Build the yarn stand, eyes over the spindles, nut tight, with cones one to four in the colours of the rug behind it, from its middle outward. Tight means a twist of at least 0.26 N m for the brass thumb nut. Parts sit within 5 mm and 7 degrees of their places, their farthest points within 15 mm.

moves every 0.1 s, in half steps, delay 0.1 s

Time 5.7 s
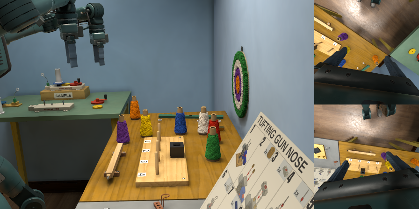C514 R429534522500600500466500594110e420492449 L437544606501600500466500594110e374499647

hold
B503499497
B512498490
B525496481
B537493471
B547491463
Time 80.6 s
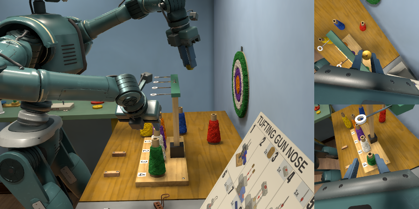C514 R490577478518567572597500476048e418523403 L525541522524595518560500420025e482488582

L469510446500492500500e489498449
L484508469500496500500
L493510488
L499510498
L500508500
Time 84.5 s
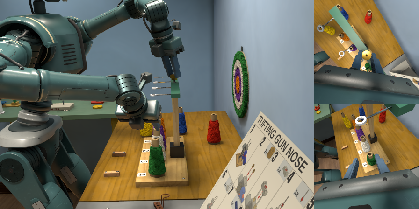C514 R490577478518567572597500476048e418523403 L514548521524595519564500423025e483487583

L500508500
L500506500
hold
hold
L500504500500500500515
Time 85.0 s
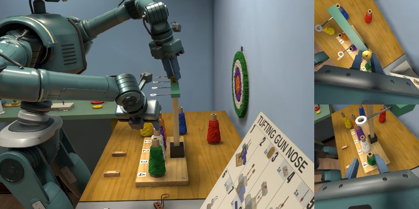C514 R490577479518567572597500476048e418523403 L514549521524595520564500423025e483488583

hold
hold
hold
L500498500497500503500
L500498500492500510500
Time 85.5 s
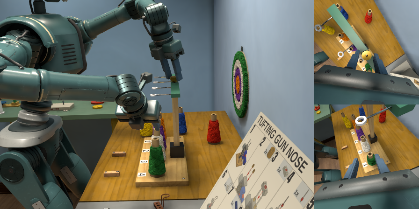C514 R490577479518567572597500476048e418523403 L514549521524595519563500423040e483488583

L499498498484498519500
L498500499478500527500
L498500499476500527500
L498502499481500524500
L499502498487482514500
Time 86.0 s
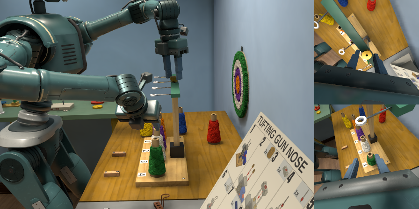C514 R490577479518567572597500476048e418523403 L513549521505600504564500423040e485492589

L499502498495454505500
L500500500498432501500
L500500500500424500500
L501500502500440500482
L500500500500470500500
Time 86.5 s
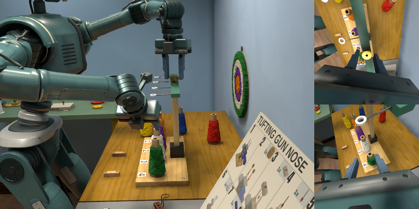C514 R490577478518567572597500476048e418523403 L513549521500600500594500466038e485493591

hold
hold
hold
hold
L500502500500520500493
L500502500500552500504
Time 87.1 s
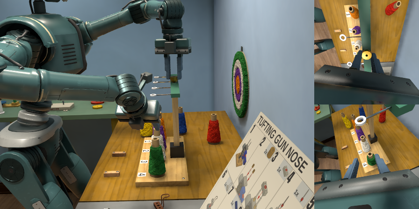C514 R490577479518567572597500476048e418523403 L513549521500600500593500464026e485493591

L500502500500582500500
L500502500500604500500
L500502500500616500500
L500502500498620501500
L502502499498620501500
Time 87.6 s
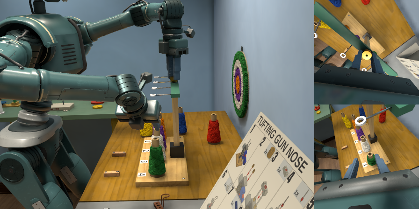C514 R490577479518567572597500476048e418523403 L513549521500600500528501404026e486496591

L502502499498620501500
L499502498498620501500
L499502498498618501500
L499502498498620501500
L500502500499620502500
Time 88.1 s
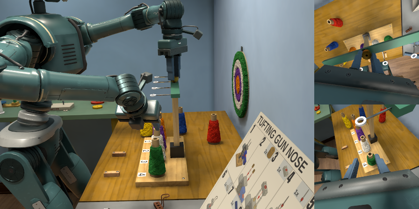C514 R490577479518567572597500476048e418523403 L513549521501600501428501431026e487500591

L500502500499620502500
L500502500499618502500
L500502500499618502500
L500502500499620502500
L500502500499620502500
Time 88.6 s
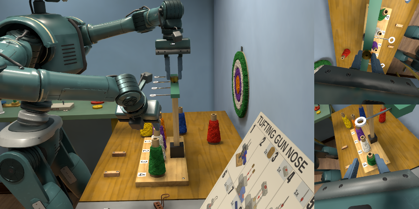C514 R490577478518567572597500476048e418523403 L513549521501600500405500532026e488503592

L500502500501620502500e500502500
L500502500500620500500
L500502500500620500500
L500502500500620500500
L500502500500620500500
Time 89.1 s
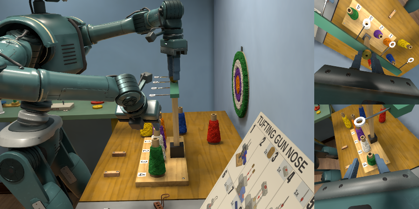C514 R490577478518567572597500476048e418523403 L513549521500600500485500599026e488504592

L500502500500620500500
L500502500499620502500
L500502500499610502500
L500502500498598501500
L500502500500570500500
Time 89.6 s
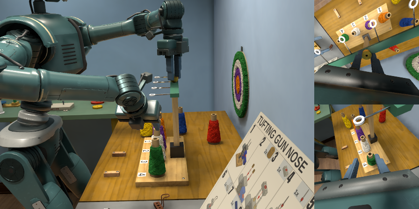C514 R490577479518567572597500476048e418523403 L513549521500600500577500564026e488506592

L500502500500532500500
L500502500500508500500
hold
hold
L500502500500500500511
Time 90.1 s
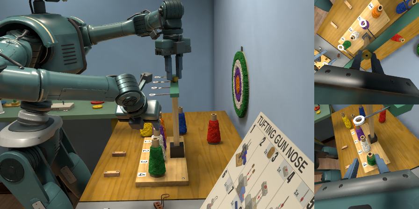C514 R490577479518567572597500476048e418523403 L513549521500600500585500552026e488506592

hold
L500500500
hold
L500498500500480500500
L500498500500448500500
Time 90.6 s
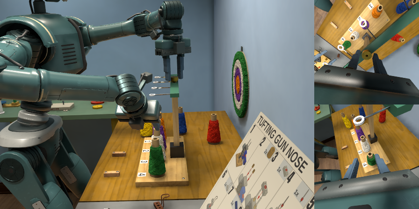C514 R490577479518567572597500476048e418523403 L513550521500600500583500556037e488506592

L500500500500418500500
L500500500500398500500
L500500500500386500500
L500500500500384500500
L500500500500384500500
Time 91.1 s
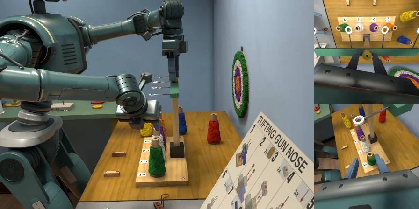C514 R490577478518567572597500476048e418523403 L513550521500600500506500600037e488505592

L500500500500382500500
L500500500500382500500
L500500500502382499500
L501500502502382499500
L500500500499382498500
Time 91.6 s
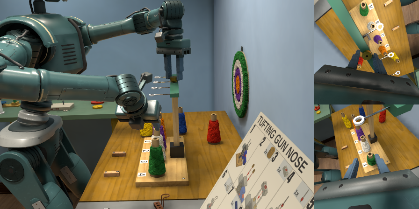C514 R490577478518567572597500476048e418523403 L513550521500600500415500553037e488503592

L500500500499382498500e498484501
L500500500500382500500
L500500500500384500500
L500500500500384500500
L500500500500382500500
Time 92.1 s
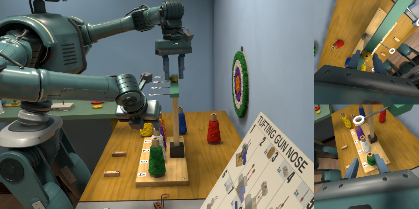C514 R490577478518567572597500476048e418523403 L513550521500600500413500450037e487500592

L500500500502382499500
L500500500502382499500
L500500500500382500500
L500500500500382500500
L500500500500382500500
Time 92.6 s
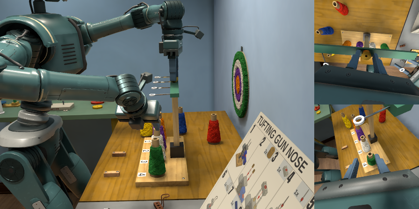C514 R490577479518567572597500476048e418523403 L513550521500600500503500400037e487498592

L500500500502382499500
L500500500502382499500
L500500500500390500500
L500500500500406500500
L500500500500432500485
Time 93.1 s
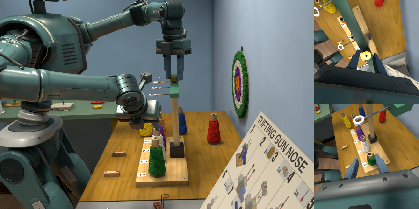C514 R490577478518567572597500476048e418523403 L513550521500600500582500443037e486495592

L500500500500468500500
hold
hold
L500500500500518500500
L500500500500550500493
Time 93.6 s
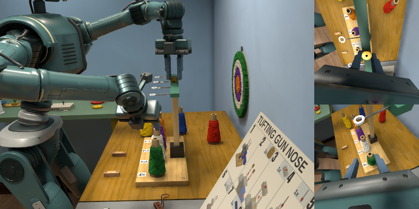C514 R490577478518567572597500476048e418523403 L513550521500600500590500457027e486494592

L500500500500582500500
L500500500500604500500
L500500500500614500500
L500500500500618500500
L500500500498618501500
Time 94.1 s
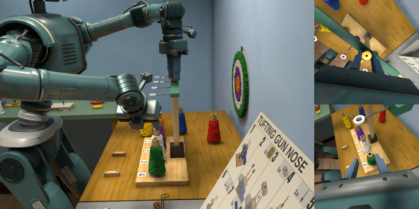C514 R490577478518567572597500476048e418523403 L513550521500600500532500405027e486497592

L500500500498618501500
L499500498498620501500
L499500498498618501500
L499500498498618501500
L499500498499618502500
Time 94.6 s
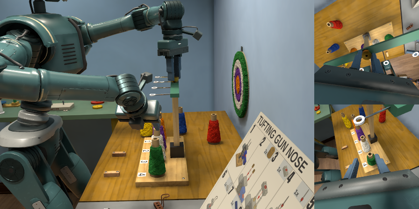C514 R490577479518567572597500476048e418523403 L513550521501600501424501435027e487501592

L499500498499618502500e501504502
L499500498499618502500
L498500501499618502500
L498500501499620502500
L498500501499620502500
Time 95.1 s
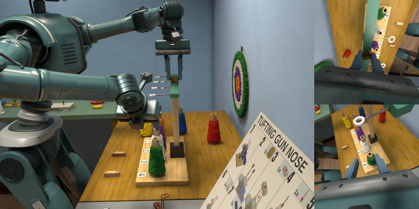C514 R490577478518567572597500476048e418522403 L513550521501600500404501526027e488502592

L500500500501618502500
L500500500501618502500
L500500500501618502500
L498500501501620502500
L498500501501618502500
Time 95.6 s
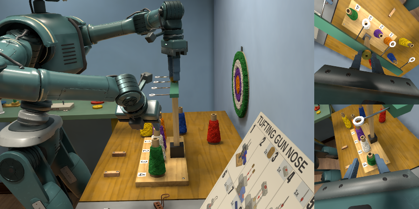C514 R490577478518567572597500476048e418522403 L513550521500600500489500599027e488505592

L500500500500618500500
L500500500500618500500
L500500500500610500500
L500500500500598500500
L500500500500570500500
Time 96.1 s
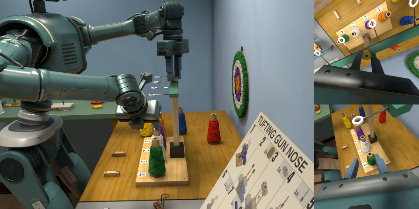C514 R490577479518567572597500476048e418522403 L513550521500600500579500562027e488506592

L500500500500534500500
hold
hold
L500500500500498500511
hold
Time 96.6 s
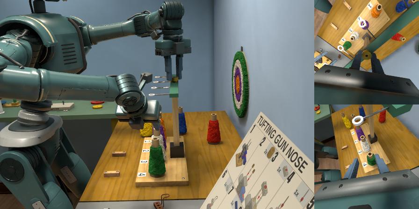C514 R490577479518567572597500476048e418522403 L513550521500600500587500550028e488507592

hold
hold
L500500500500496500500
L500500500500468500500
L500500500500434500500
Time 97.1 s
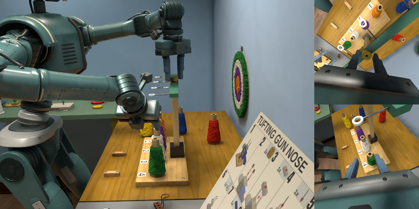C514 R490577478518567572597500476048e418522403 L513550521500600500582500558038e488506592

L500498500500406500500
L500498500500390500500
L500500500500384500500
L500502500500382500500
L500500500500382500500
